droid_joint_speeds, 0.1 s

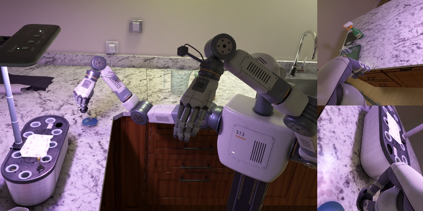R joints 1 68 75 72 61 -115 -63, 262 -761 113, 8 -19 -98, 97 26 3, 0, tips 15 39 125, 16 55 126, 6 44 68, -10 41 61, -21 40 55. L joints 137 -7 -81 47 -88 102 -125, 512 -99 412, 0 0 -100, -100 0 0, 96, tips 15 12 123, 21 -106 124, 4 -106 125, -13 -107 122, -28 -104 102. Torso joints 596. Base. Camera 1184 205 881, -75 -45 -49, -54 84 6

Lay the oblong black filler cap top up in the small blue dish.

[-0.78, -0.37, 0.42, 0.18, 0.24, 0.32, -0.09, 1.00, 0.000, 0.000, 0.000, 0.000, 0.000, 0.000, 0.000, 0.000, 0.000, 0.000, 0.000, 0.000, 0.000, 0.000, 0.000, -0.01, 0.00, 0.00, 0.02, 0.00, 0.00, 0.01, 0.00, 0.000, 0.000, 0.000, 0.000, 0.000, 0.000, 0.000, 0.000, 0.000, 0.000, 0.000, 0.000, 0.000, 0.000, 0.000, 0.005, 0.000, 0.000, 0.00]
